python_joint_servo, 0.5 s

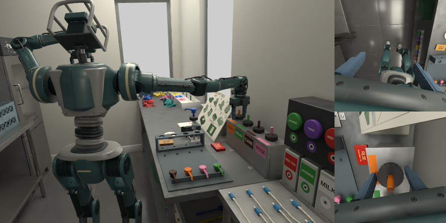R joints 38 79 -27 32 76 -89 -79, 278 -777 188, 0 1 -100, 46 -89 -1, 64. L joints 142 41 -102 111 135 -98 70, 322 144 487, 0 0 -100, 0 -100 0, 110. Torso joints 474. Base. Camera -968 -472 595, 96 9 -28, 8 -100 -5
right.servo_j([0.671, 1.380, -0.479, 0.564, 1.326, -1.557, -1.373])
right.gripper.move(0.064)
left.servo_j([2.481, 0.709, -1.779, 1.944, 2.349, -1.704, 1.214])
left.gripper.move(0.110)
torso.move(0.474)
base.move(0.000, 0.000, 0.000)

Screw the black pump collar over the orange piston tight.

right.servo_j([0.668, 1.382, -0.478, 0.567, 1.329, -1.556, -1.373])
right.gripper.move(0.049)
left.servo_j([2.481, 0.710, -1.779, 1.944, 2.349, -1.704, 1.214])
